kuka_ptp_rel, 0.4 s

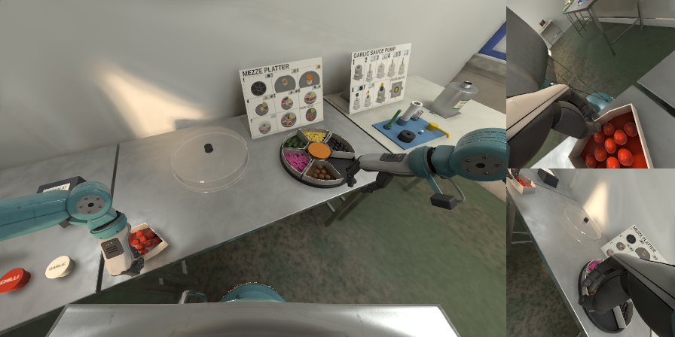R joints 65 86 -67 129 82 -47 0, 400 -291 172, 0 0 -100, 73 68 0, 16, tips 15 31 124, 23 62 126, 7 62 125. L joints 66 77 -92 125 92 -76 -112, 242 325 40, 13 6 -99, 90 40 14, 1, tips 15 -39 125, 23 -55 125, 7 -55 125. Torso joints 298. Base. Head 0 52. Camera 147 0 567, 62 0 -78, 0 -100 0

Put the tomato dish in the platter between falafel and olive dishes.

R: GRIP(16.4)
L: PTP_REL {A1 1.74, A2 1.72, A3 1.73, A4 2.49, A5 2.09, A6 -2.52, A7 0.93}
L: GRIP(0.0)
L: SET_thumb({thumb_x 1.7, thumb_y -14.3, thumb_z -6.4})
L: SET_index({index_x -0.8, index_y 4.7, index_z -2.6})
L: SET_middle({middle_x -1.0, middle_y 4.0, middle_z -3.5})
